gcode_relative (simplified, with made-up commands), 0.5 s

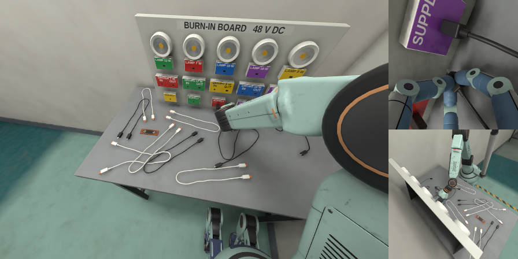R 566 123 835, 75 -15 -64, -63 13 -77, 6, tips 0 -7 143, 13 3 145, -12 2 145. Base. Head 10 54. Camera 74 223 1323, 58 10 -80, 17 -99 0

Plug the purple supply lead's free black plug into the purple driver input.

G91 G1 X-16.8 Y-4.0 Z28.7 A-0.5 B-0.1 C0.0 S0.0
M100 (thumb) 0.0 5.5 -2.9
M100 (index) -6.9 -3.6 -5.1
M100 (middle) 5.5 -3.8 -5.0
